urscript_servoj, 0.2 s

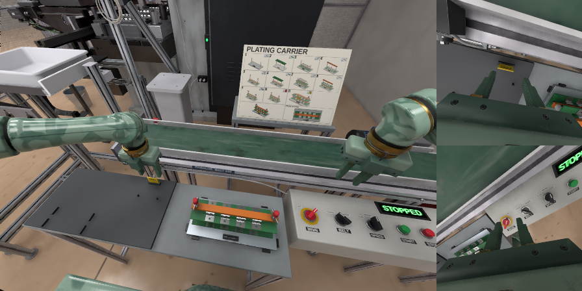R joints 86 62 -79 111 -132 113 32, 446 -302 994, 0 0 -100, -34 -94 0, 31. L joints 90 61 -102 110 106 -88 78, 432 306 895, 0 0 -100, 2 -100 0, 56. Torso joints 336. Base. Head 9 46. Camera 146 14 1373, 69 11 -72, 16 -99 0
servoj([1.5068, 1.0750, -1.3854, 1.9459, -2.2951, 1.9792, 0.5525]) # right
rq_move(184) # right
servoj([1.5711, 1.0688, -1.7865, 1.9277, 1.8537, -1.5389, 1.3591]) # left
rq_move(125) # left
set_torso([0.336])
set_base([0.000, 0.000, 0.0000])
set_head([0.1621, 0.8010])

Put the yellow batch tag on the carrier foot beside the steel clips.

servoj([1.5530, 1.0716, -1.7849, 1.8945, 1.8370, -1.5203, 1.3235]) # left
set_base([0.000, 0.000, -0.0003])
